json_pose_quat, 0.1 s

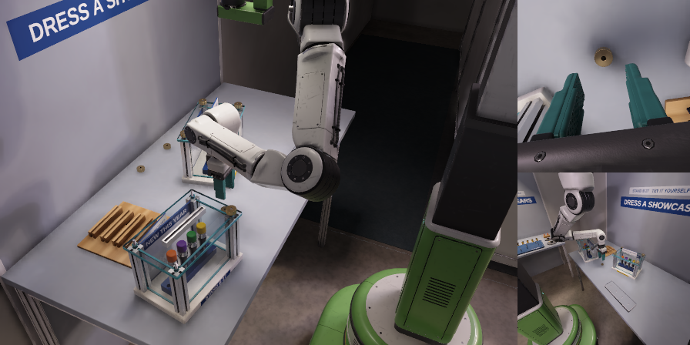R 523 116 93, 0 0 -100, -2 100 0, 44. Base. Camera 37 965 906, 32 -72 -61, -91 -42 1
{"arm": {"position": [0.523, 0.116, 0.093], "rotation": [0.000, -0.008, 1.000, 0.001], "gripper": 0.044}, "base": [0.000, 0.000, 0.000]}

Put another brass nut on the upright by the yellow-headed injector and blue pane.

{"arm": {"position": [0.525, 0.113, 0.090], "rotation": [0.000, -0.025, 1.000, 0.001]}}
